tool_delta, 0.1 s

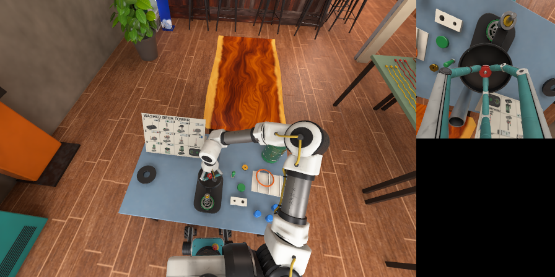R 7 926 328, 0 100 0, -96 0 27, 24, tips 0 -19 199, 15 9 199, -16 9 199. Base. Camera 1114, 0 85 53, 100 0 0

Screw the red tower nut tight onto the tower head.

R500500499500500498487t500499500i500499500m499500500 B500500500
